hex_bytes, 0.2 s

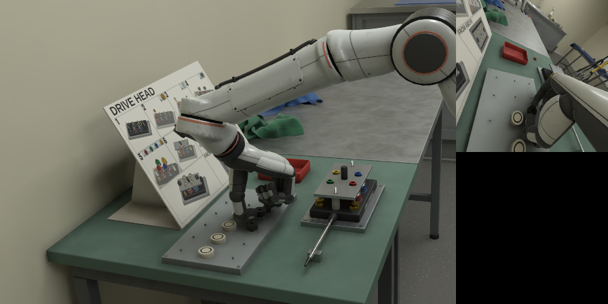R 19 585 1161, 0 100 1, 82 0 58, 8, tips 25 44 154, 25 86 156, 9 62 101, -14 57 90, -30 57 81. Base. Camera 599, -3 35 94, 100 9 0

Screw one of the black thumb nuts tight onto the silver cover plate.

80380A7D8800800800FFF8008177FA8027E87F68018017C98018007D68078047ED800800800
